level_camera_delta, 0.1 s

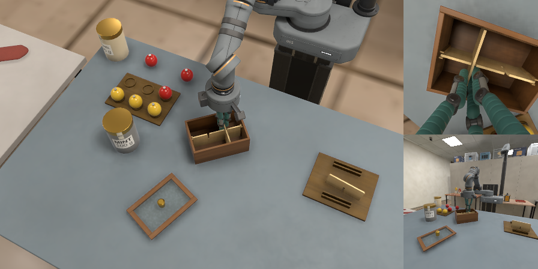R 15 1083 686, -1 100 0, -26 0 -96, 9. Base. Camera 1142, -4 86 51, 100 5 0

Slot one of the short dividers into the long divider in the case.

R500500500500500500515 B500500500
